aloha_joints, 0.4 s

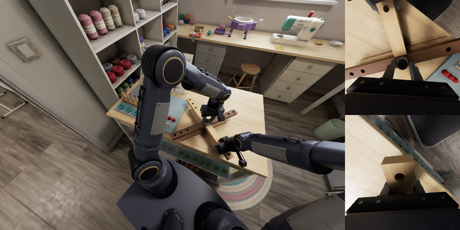R joints -22 38 2 121 -31 20 -9, 384 -21 25, 13 23 -96, -87 49 0, 44. L joints -23 34 -8 99 -18 55 68, 457 110 104, 0 0 -100, -64 77 0, 36. Torso joints 468. Base. Head 37 54. Camera 31 45 673, 47 36 -81, 61 -80 0
[-0.409, 0.586, -0.140, 1.736, -0.323, 0.952, 1.192, 0.33, -0.388, 0.659, 0.029, 2.110, -0.540, 0.345, -0.163, 0.40, 0.468, 0.000, 0.000, 0.000, 0.651, 0.936]

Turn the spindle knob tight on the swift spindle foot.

[-0.571, 0.609, -0.359, 1.737, -0.177, 0.928, 1.955, 0.33, -0.385, 0.660, 0.030, 2.110, -0.539, 0.348, -0.165, 0.31, 0.468, 0.000, 0.000, 0.000, 0.651, 0.936]
